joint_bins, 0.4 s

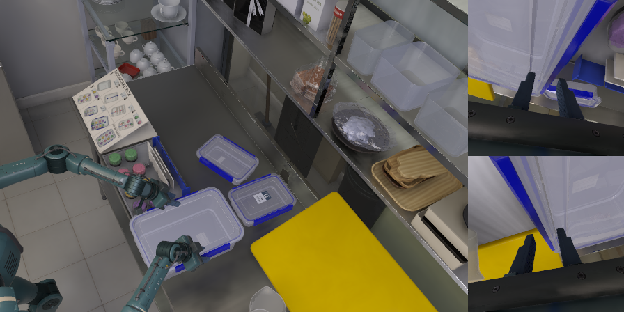R joints 82 37 -83 77 56 -57 50, 689 -218 133, 66 5 -75, 2 100 8, 34. L joints 82 12 -83 65 47 -62 62, 694 33 134, 68 -8 -73, 1 99 -10, 34. Torso joints 401. Base. Camera 293 -811 1508, 40 52 -76, 86 -50 11

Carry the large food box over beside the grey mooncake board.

134 138 136 143 135 120 129 0 138 123 134 129 136 112 124 171 128 128 128 128
